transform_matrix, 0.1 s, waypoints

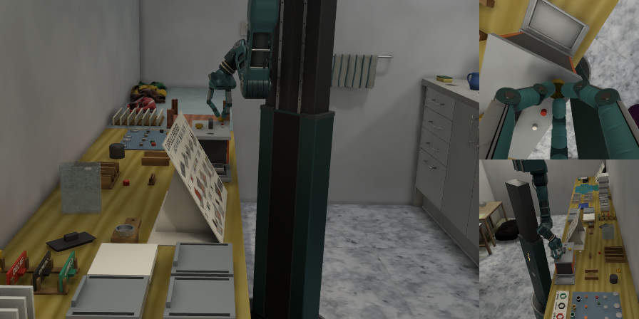R -86 -312 192, 0 -1 -100, -67 74 0, 12, tips 0 -15 153, 11 6 151, -14 8 153. Base. Camera 1470 1144 620, -72 -63 -27, -67 75 3
matrix: -0.745 -0.667 -0.003 -0.086 -0.667 0.745 -0.006 -0.312 0.007 -0.002 -1.000 0.192; gripper: 0.012; thumb: 0.000 -0.015 0.153; index: 0.011 0.006 0.151; middle: -0.014 0.008 0.153
base: 0.000 0.000 0.000

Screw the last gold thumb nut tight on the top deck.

matrix: -1.000 -0.012 -0.003 -0.084 -0.012 1.000 0.005 -0.311 0.003 0.005 -1.000 0.187; gripper: 0.015; thumb: 0.000 -0.016 0.152; index: 0.014 0.008 0.153; middle: -0.013 0.008 0.152
base: 0.001 0.000 0.000
